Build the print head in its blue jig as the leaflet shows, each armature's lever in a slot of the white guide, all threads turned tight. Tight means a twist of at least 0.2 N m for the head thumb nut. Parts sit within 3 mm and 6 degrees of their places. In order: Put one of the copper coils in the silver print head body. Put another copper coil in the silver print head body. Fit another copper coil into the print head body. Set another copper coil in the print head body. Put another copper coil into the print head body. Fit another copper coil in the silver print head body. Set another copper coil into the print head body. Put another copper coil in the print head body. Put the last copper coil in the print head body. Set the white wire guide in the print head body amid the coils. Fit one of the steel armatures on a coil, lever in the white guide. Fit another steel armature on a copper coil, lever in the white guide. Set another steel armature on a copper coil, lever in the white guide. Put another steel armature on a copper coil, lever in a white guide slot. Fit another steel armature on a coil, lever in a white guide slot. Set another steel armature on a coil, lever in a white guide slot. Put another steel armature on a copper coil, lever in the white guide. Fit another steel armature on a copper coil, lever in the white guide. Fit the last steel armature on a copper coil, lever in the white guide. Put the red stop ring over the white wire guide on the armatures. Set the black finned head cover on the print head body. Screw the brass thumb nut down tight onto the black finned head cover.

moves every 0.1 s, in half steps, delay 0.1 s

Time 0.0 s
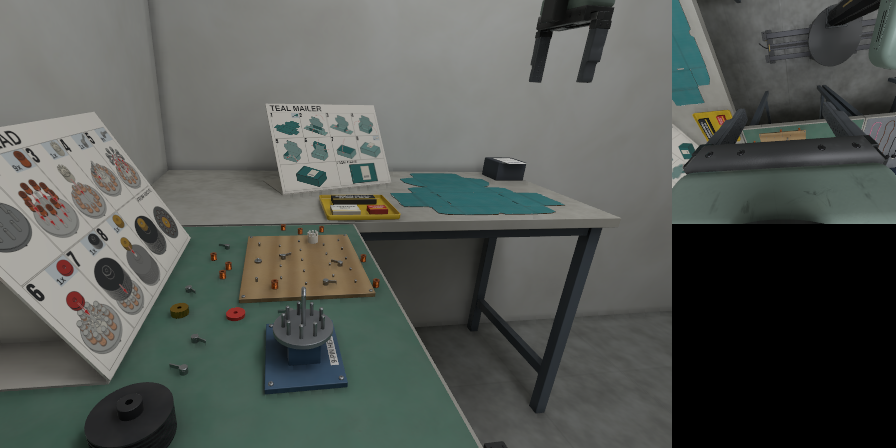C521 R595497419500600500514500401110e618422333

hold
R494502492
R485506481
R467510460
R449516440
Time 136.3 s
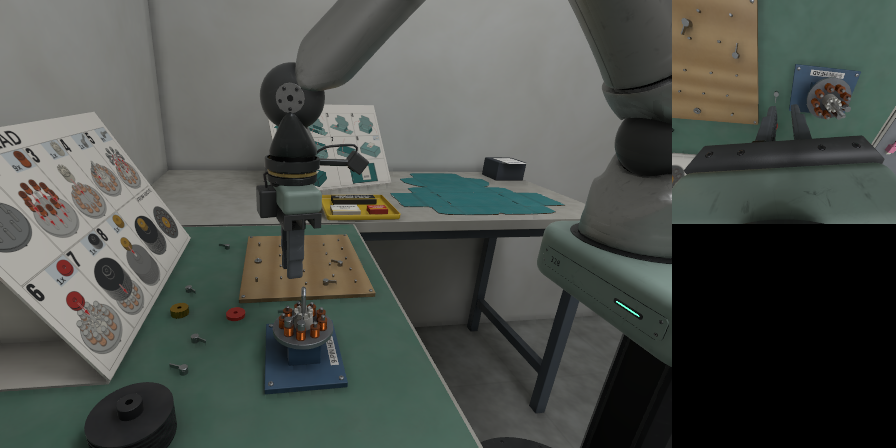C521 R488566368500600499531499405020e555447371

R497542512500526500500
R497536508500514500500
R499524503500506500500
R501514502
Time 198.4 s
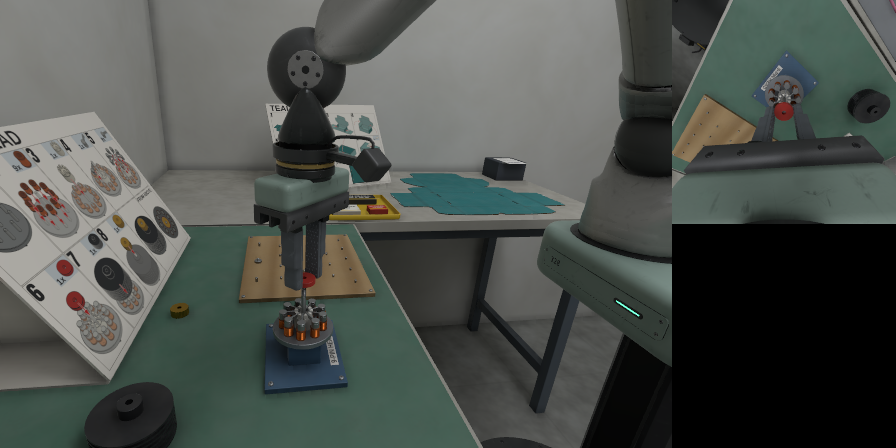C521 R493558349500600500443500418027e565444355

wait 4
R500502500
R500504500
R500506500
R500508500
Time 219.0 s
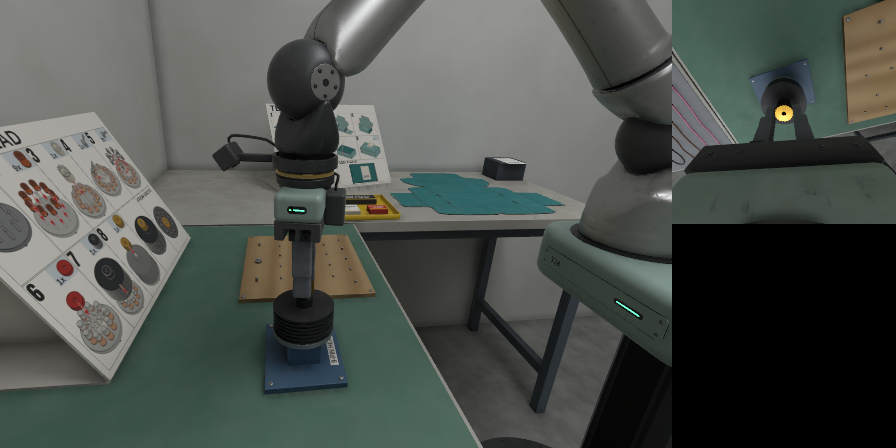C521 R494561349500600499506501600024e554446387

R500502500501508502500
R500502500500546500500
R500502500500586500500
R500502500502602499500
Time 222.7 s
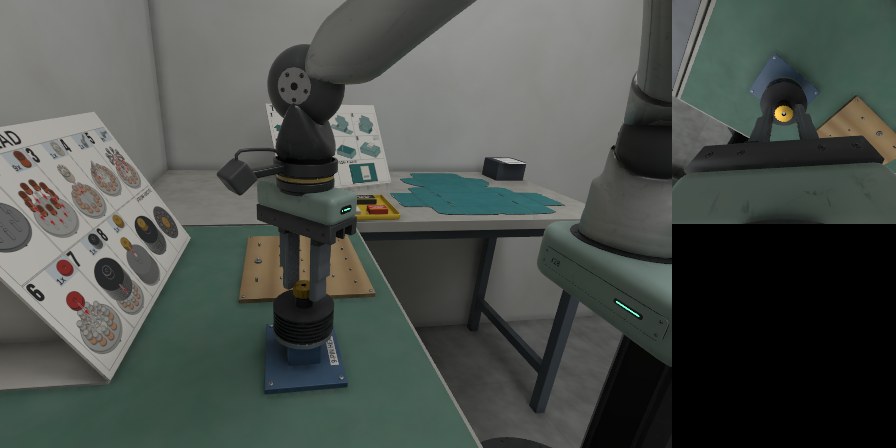C521 R494562349500600499421501561032e568453337

R500500500501402502500
R500500500500396500500
R498500501500394500500
R500498500500394500500
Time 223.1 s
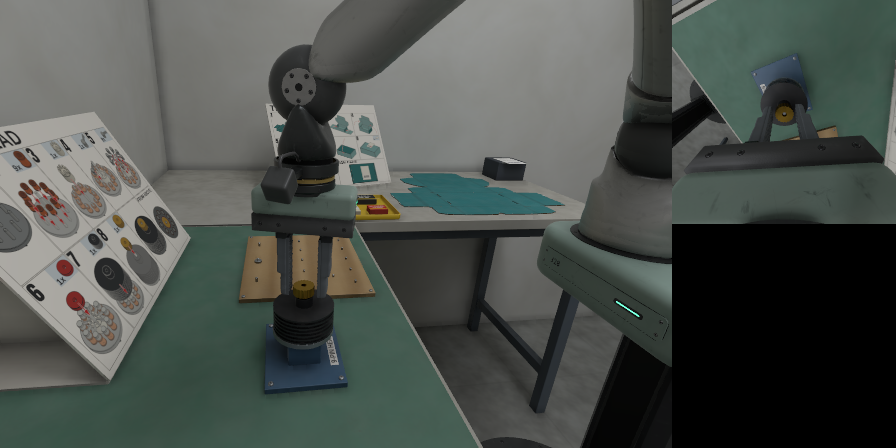C521 R494562349500600500400500501032e566449344

R500498500500394500500
R500500500500394500500e492490530
R500500500500394500500
R500500500500394500500
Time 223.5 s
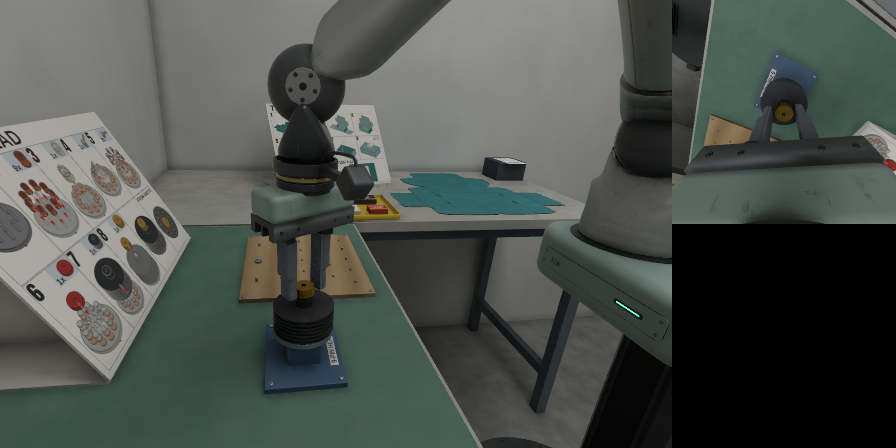C521 R493561349500600500431500427032e564446352

R498500501500396500500
R500500500500396500500
R502500499500394500500
R500500500500394500500
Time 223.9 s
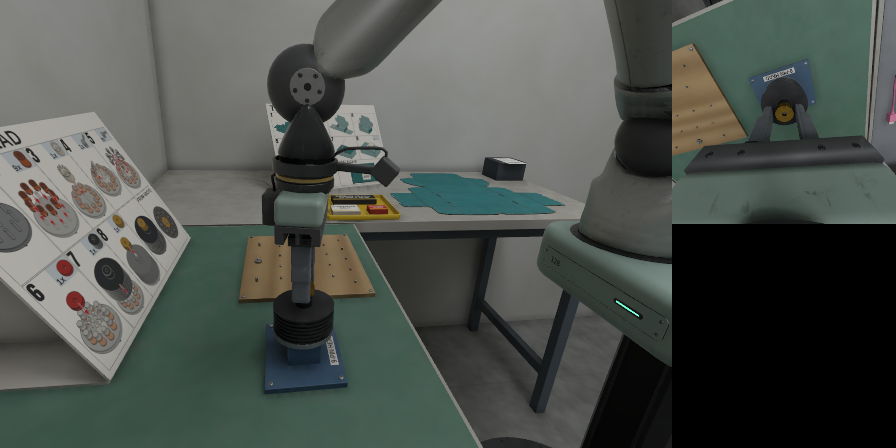C521 R493561349500600500506500400032e562445359

R500500500500396500500
R500500500500396500500
R500500500500394500500
R500500500500394500500e493500527
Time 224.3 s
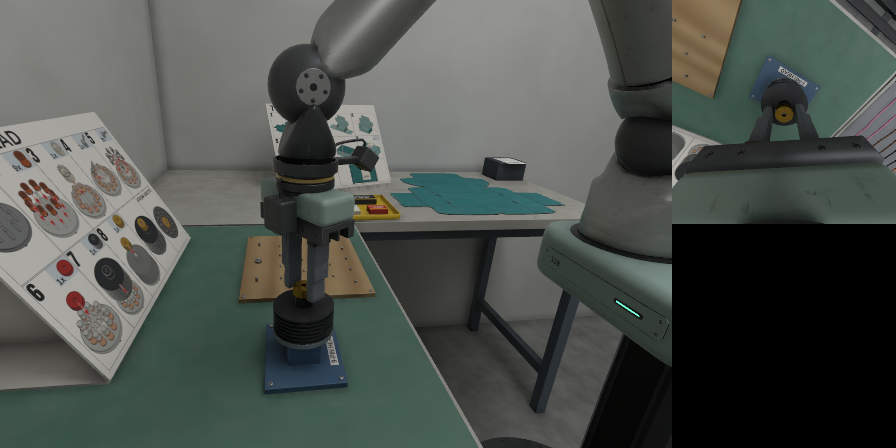C521 R494562349500600500576500435032e560444367

R500500500500394500500
R501500497500394500500
R500500500500394500500
R500500500498396501500
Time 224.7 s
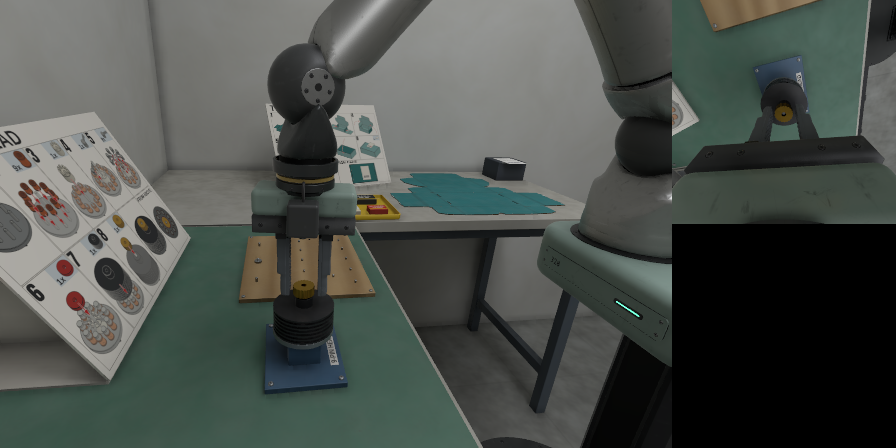C521 R494561349500600500599500512032e558444374

R500500500498396501500
R501500502500394500500
R500500500500394500500
R500500500500394500500
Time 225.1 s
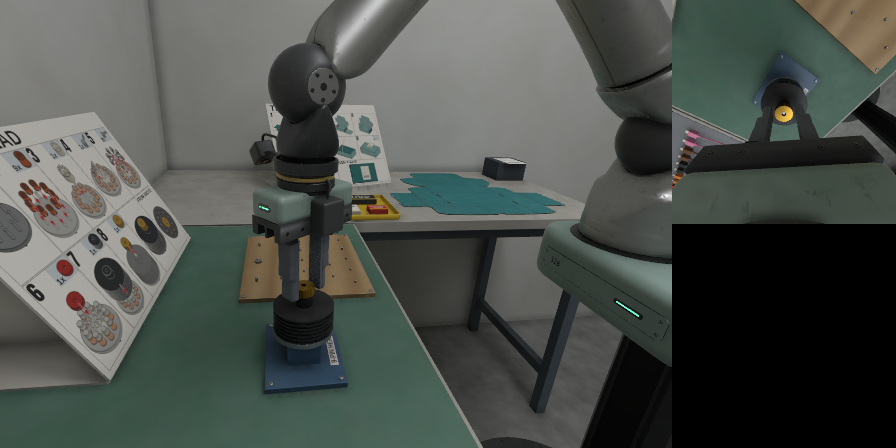C521 R494561349500600500559500580032e555445382

R500500500500418500500
R500500500500462500500
hold
hold
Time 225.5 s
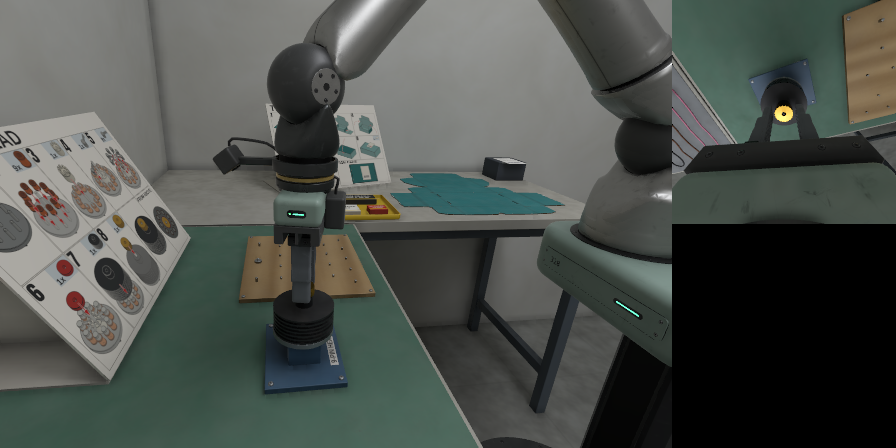C521 R493561349500600500506500600032e554447387

R500500500500502500468
hold
hold
hold
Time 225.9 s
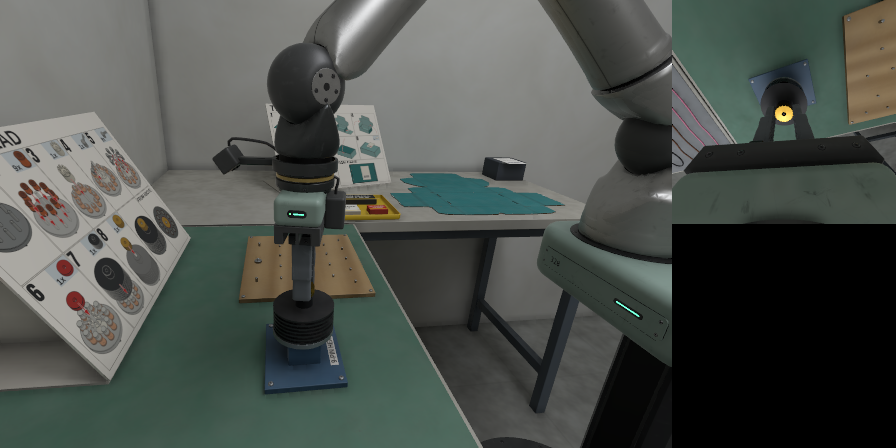C521 R494561349500600500506500600024e554447387

R500500500500524500500
R500500500500568500500
R500500500500596500500e512488462
R500500500500604500500
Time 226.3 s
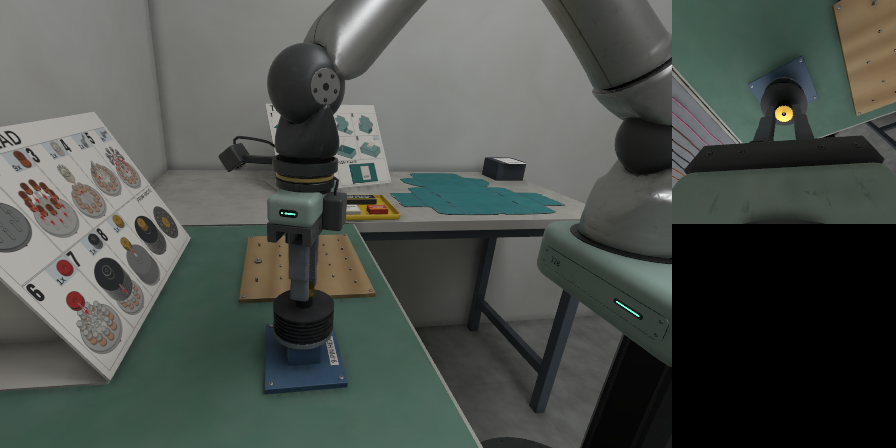C521 R494561349500600500530500595024e554446385

R500500500500606500500
R500500500500606500500
R500500500500604500500
R500500500500606500500
